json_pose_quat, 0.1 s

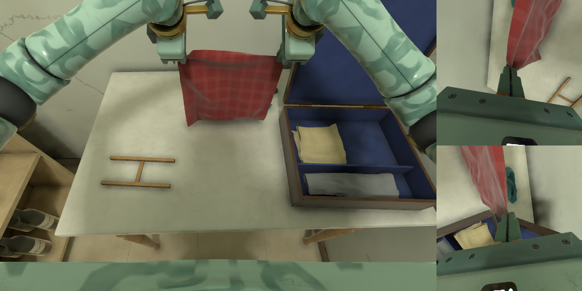R 581 -152 255, 48 0 -87, 87 0 48, 2. L 584 89 254, 49 0 -87, -87 0 -49, 2. Base. Head 0 58. Camera 133 0 567, 53 0 -85, 0 -100 0
{"right": {"position": [0.581, -0.152, 0.255], "rotation": [0.176, 0.686, 0.684, 0.178], "gripper": 0.002}, "left": {"position": [0.584, 0.089, 0.254], "rotation": [0.178, -0.682, 0.686, -0.180], "gripper": 0.002}, "base": [0.000, 0.000, 0.000], "head": [0.001, 1.012]}

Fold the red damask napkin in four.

{"right": {"position": [0.569, -0.152, 0.247], "rotation": [0.171, 0.687, 0.685, 0.172], "gripper": 0.003}, "left": {"position": [0.571, 0.089, 0.247], "rotation": [0.175, -0.683, 0.687, -0.177], "gripper": 0.004}}
